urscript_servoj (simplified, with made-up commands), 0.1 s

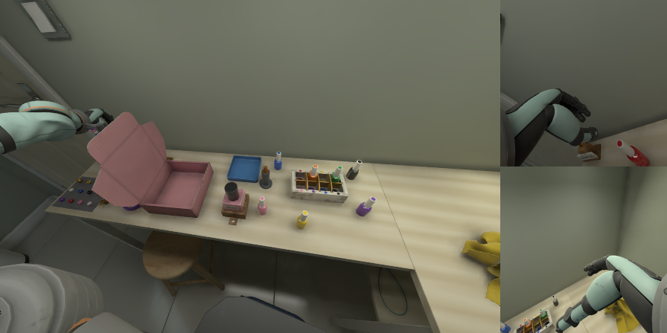R joints 44 105 37 137 -116 114 -92, 359 -242 402, 50 56 -67, 72 -69 -4, 81, tips 13 -10 103, 18 89 104, 3 90 105. L joints 98 121 -104 98 61 -33 74, 486 661 158, 30 19 -93, -77 -53 -36, 21, tips 13 -23 104, 18 -56 106, 4 -56 105. Torso joints 162. Base. Head 19 36. Camera 195 30 472, 60 27 -75, 32 -94 -8
right: servoj([0.7699, 1.8313, 0.6490, 2.3933, -2.0240, 1.9842, -1.5989])
right: rq_move(0)
right: set_thumb([0.013, -0.010, 0.103])
right: set_index([0.018, 0.089, 0.104])
right: set_middle([0.003, 0.090, 0.105])
left: servoj([1.7146, 2.1102, -1.8183, 1.7073, 1.0619, -0.5678, 1.2855])
left: rq_move(189)
left: set_thumb([0.013, -0.023, 0.104])
left: set_index([0.018, -0.056, 0.106])
left: set_middle([0.004, -0.056, 0.105])
set_torso([0.162])
set_base([0.000, 0.000, 0.0000])
set_head([0.3399, 0.6299])

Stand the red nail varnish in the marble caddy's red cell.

right: servoj([0.7701, 1.8310, 0.6498, 2.3937, -2.0245, 1.9856, -1.5994])
left: servoj([1.6846, 2.0642, -1.9099, 1.6948, 0.8306, -0.4932, 1.5067])
left: rq_move(188)
left: set_thumb([0.013, -0.022, 0.104])
set_base([0.000, 0.000, 0.0001])
set_head([0.3385, 0.6281])
